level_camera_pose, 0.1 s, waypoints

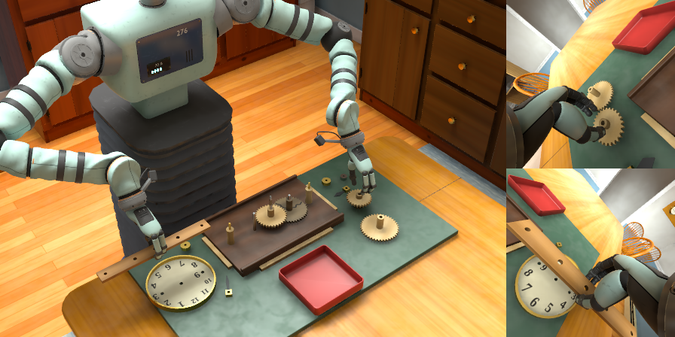R -264 1127 1089, 0 100 0, 58 0 -82, 27, tips 13 20 104, 18 59 105, 4 59 105. L 246 1175 1347, 0 100 0, -58 0 82, 29, tips 12 -19 104, 20 -60 105, 6 -60 105. Base. Camera 1264, -2 63 77, 100 3 0
R434782522500600500558500418027t500500500i500500500m500500500 L561794587500600500442500582029t500500500i500500500m500500500 B500500500

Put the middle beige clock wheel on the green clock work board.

R434782522500600499558500418013t501519495i499488497m500494498 L547781583500600500443500582029t500499500 B501499500
